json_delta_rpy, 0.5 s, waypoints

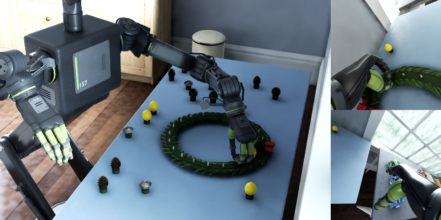R 383 -412 1075, 0 0 -100, 100 0 0, 96, tips 15 -12 123, 21 106 124, 4 106 125, -13 107 122, -28 104 102. L 591 152 837, 0 -1 -100, -92 39 0, 31, tips 15 -22 124, 23 -67 125, 6 -69 125, -10 -43 56, -22 -42 51. Base. Camera 1235 -1045 1775, -54 68 -50, 78 63 2

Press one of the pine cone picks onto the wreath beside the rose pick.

{"right": {"position": {"x": -0.6, "y": -0.1, "z": 0.4}, "rotation": {"roll": 0.0, "pitch": -0.1, "yaw": 0.0}}, "left": {"position": {"x": -2.6, "y": -2.4, "z": 36.7}, "rotation": {"roll": 0.0, "pitch": 0.0, "yaw": -0.6}, "grip": 0.45, "thumb": {"thumb_x": 0.0, "thumb_y": 5.0, "thumb_z": 0.0}, "index": {"index_x": 0.5, "index_y": -8.1, "index_z": 0.0}, "middle": {"middle_x": 0.0, "middle_y": -7.0, "middle_z": 0.0}, "ring": {"ring_x": 0.0, "ring_y": 2.5, "ring_z": 7.7}, "little": {"little_x": 0.8, "little_y": 2.5, "little_z": 4.2}}, "base": {"forward": -0.2, "left": 0.1, "turn_left": 0.0}}
